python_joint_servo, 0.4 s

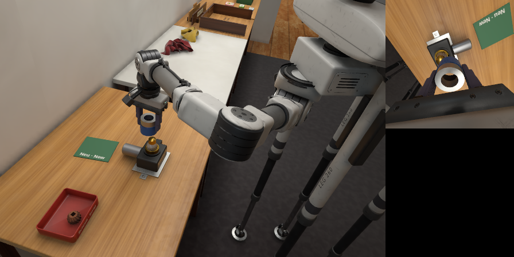R joints -49 104 86 116 -104 -87 -127, 669 -82 160, 1 -1 -100, 86 -51 1, 57. Torso joints 621. Base. Camera 661 617 718, -16 -76 -63, -99 12 10
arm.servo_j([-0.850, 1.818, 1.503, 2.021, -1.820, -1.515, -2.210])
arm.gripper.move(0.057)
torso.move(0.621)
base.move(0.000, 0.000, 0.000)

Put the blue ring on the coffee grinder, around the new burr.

arm.servo_j([-0.919, 1.829, 1.582, 2.089, -1.783, -1.429, -2.739])
arm.gripper.move(0.047)
